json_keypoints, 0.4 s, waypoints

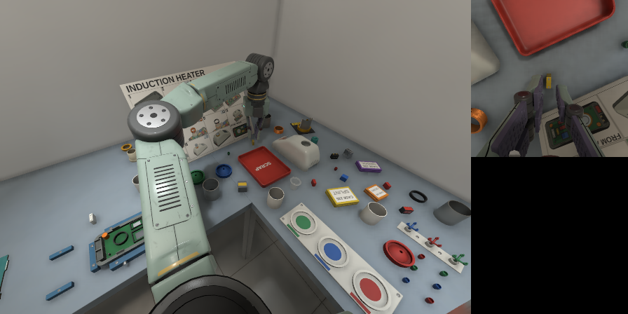R 759 -282 53, 0 0 -100, 21 98 0, 17. Base. Camera 235 -27 467, 69 -24 -68, -32 -95 0
{"arm": {"points": [758.7, -282.5, 172.6, 754.9, -300.2, 52.6, 762.6, -264.4, 52.6]}, "base": [0.0, 0.0, 0.000]}

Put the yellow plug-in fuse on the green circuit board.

{"arm": {"points": [762.5, -284.4, 146.8, 758.5, -302.1, 26.8, 766.5, -266.3, 26.8]}, "base": [-0.1, -0.1, 0.000]}
